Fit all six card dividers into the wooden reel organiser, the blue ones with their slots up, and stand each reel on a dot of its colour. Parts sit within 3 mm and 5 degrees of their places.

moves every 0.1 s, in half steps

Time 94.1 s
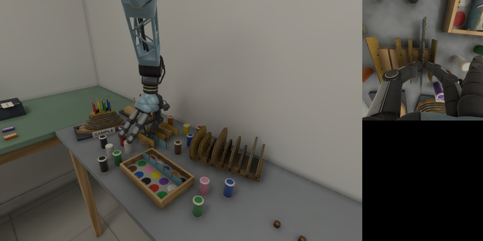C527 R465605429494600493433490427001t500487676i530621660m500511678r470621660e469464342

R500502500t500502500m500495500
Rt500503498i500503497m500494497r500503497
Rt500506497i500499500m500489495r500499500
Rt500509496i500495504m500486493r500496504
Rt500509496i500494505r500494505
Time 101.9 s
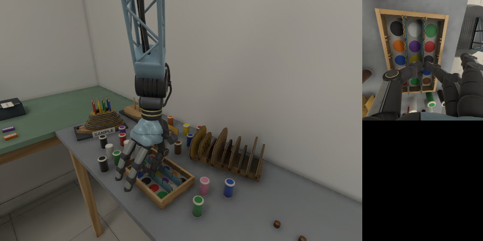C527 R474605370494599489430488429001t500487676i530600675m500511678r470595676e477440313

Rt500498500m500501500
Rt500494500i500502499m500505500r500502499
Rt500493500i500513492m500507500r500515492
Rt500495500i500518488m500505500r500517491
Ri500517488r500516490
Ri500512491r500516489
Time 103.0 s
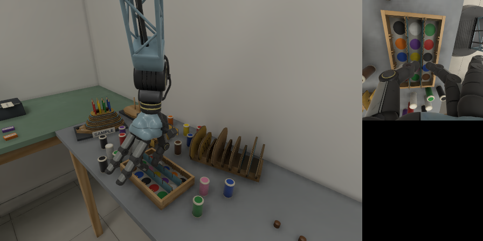C527 R474599371495599489430488429014t500481676i530620661m500518678r470621660e475437311

R502464568502500501500r500504496
R500480594i500503497
R499494609502498501500r500505496
R498500615
R500500616503498499500r500503497
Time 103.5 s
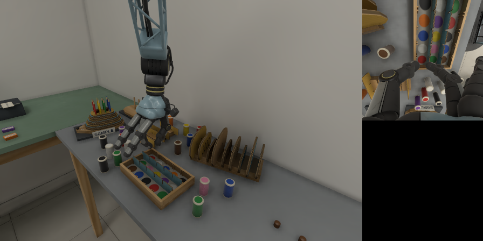C527 R474595396494599489431488428014t500481676i530624657m500518678r470625657e475443320

R500500616
R500502616504498500500
R500504616
R501504610
R499506605504500500500
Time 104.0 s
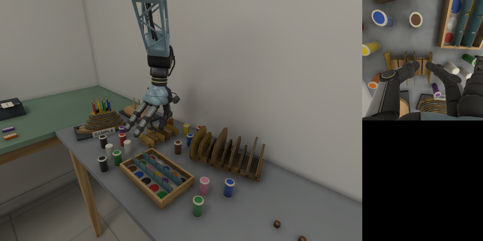C527 R474596425493599491432489428014t500481676i530624657m500518678r470625656e472458336

R498510589504498500500
R501516570
R501518547
R500520527503500499500
R499514511
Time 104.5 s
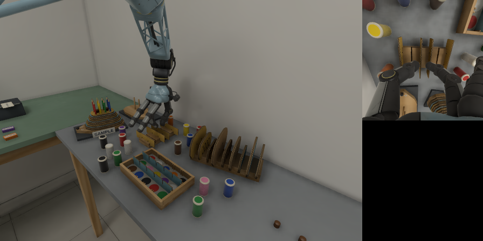C527 R474600439493599492433489427014t500481676i530624657m500518678r470625656e469470345

R502508501
hold
hold
R500498500
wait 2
Rt500503500m500497500
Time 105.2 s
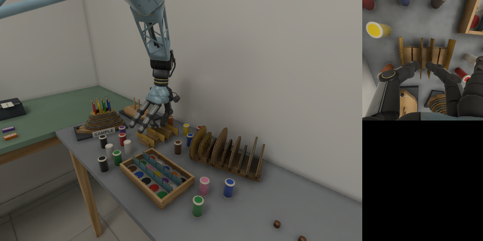C527 R474601439493600493433490427014t500481676i530624657m500518678r470625656e469471345

Rt500503499i500499501m500496499r500498501
Rt500501500i500501500m500499500r500500501
Rt500501500m500498500
R500506500t500504499i500497503m500494498r500498502
R502516501t500501500i500499501m500499500r500501500
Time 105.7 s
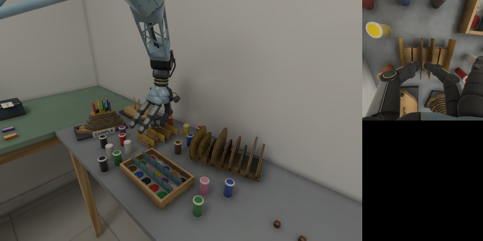C527 R474601439493600493433490427005t500484675i530623658m500512677r470623658e469471345

R502524501
R501524503
R500516500i500501499
hold
hold
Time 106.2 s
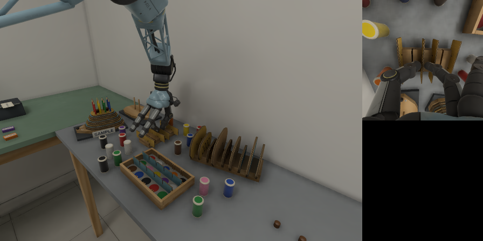C527 R475605439493600493433490427006t500484675i530624658m500514678r470625657e469474347

R500500500m500501501
Ri500502498
Rt500501500m500499500
Rt500504500i500502498m500496500
Rm500495500
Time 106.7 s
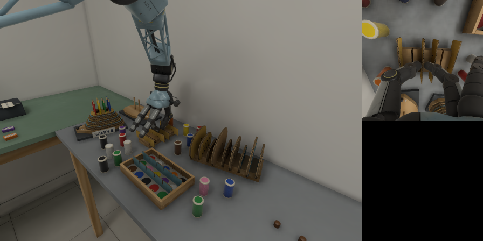C527 R475605439493600493433490427003t500486675i530623659m500512678r470625657e469474347

Rt500504500i500502498m500495500
R500496500t500501501m500499500
R500482500t500502499i500501499m500495497r500498502
R501464498500502500500t500506497i500498501m500489495r500494505
R500446491500506500500t500509496i500494505m500485493r500493506
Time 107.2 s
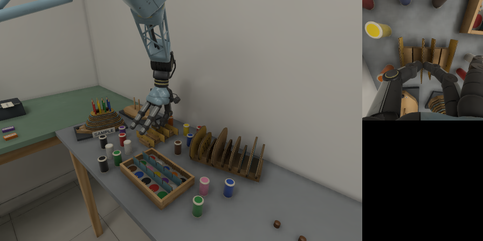C527 R475601439493600493432490427000t500487675i530619662m500509678r470622660e469472346

R500440482500514500500i500492506m500487494r500493506
R501444471500524500500i500494505m500487494r500492506
R500456460500534500500i500496503r500492506
R500468451501538503500i500498501r500492506
R500474442501540503500i500498501r500492505
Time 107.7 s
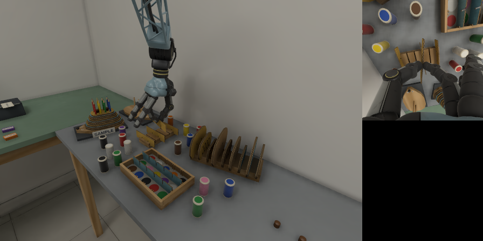C527 R475589430492600496416491447000t500488675i530609670m500509677r470611668e469457338

R500480437501540503500
R501484436500540500500i500496502r500497502
R499488435500540500500i500495503r500495503
R502492434500540500500i500495503
R500496433501538503500i500495503r500497501
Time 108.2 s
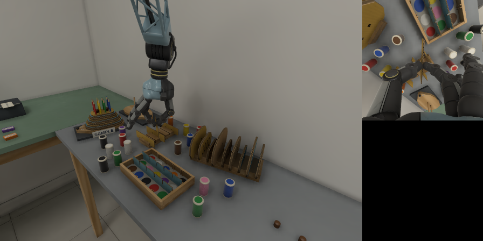C527 R475586414491600500403491480000t500488675i530603673m500509677r470602673e468443327

R499498435501538503500r500499501
R500500433500540500500r500498501
R499498435500540500500
R499500435500540500500r500501499
R499502435502540501500r500500499
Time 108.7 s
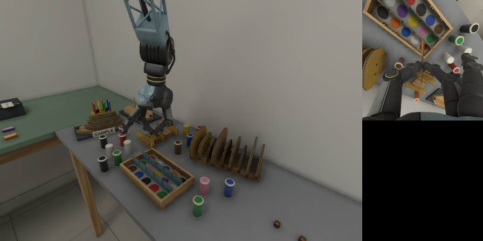C527 R474586397491600504402491515000t500488675i530601674m500509677r470601674e465432319

R500506433500538500500r500499500
R498506436500538500500r500497501
R500508442500540500500r500495502
R499510448500540500500
R500512455500538500500
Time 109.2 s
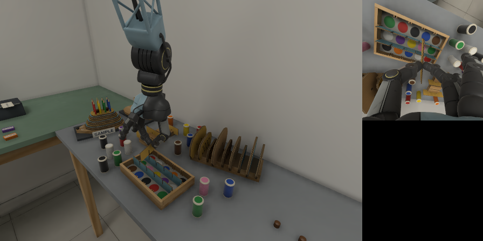C527 R474588382494599508413491548000t500488675i530601674m500509677r470596676e460425313

R499514462500538500500
R500518469500538500500
R499520475500536500500
R500520487501524498500
R499518493
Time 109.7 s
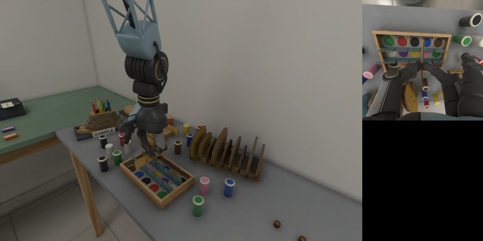C527 R474592376496599510429491569000t500488675i530601674m500509677r470595676e457423315

R499512497
hold
hold
hold
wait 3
R503512499
